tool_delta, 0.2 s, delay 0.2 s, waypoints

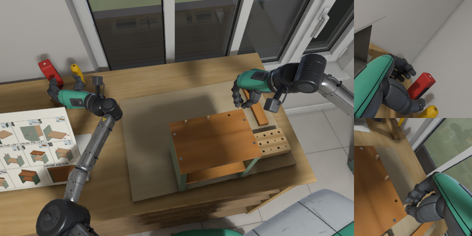R 191 582 388, 0 100 -1, -74 1 67, 0, tips 15 38 124, 24 52 126, 6 53 125, -10 40 65, -21 39 58. L -377 652 527, -45 21 87, 89 13 43, 52, tips 15 -13 124, 21 -80 125, 4 -81 125, -13 -81 121, -27 -82 109. Base. Camera 880, 1 87 50, 100 -1 0

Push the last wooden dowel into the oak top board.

R514516530499500500501t500501500i500499500m500499500r500500500l500500500 L501500500499500499501t500500500i500500500m500500500r500500500l500500500 B500500500
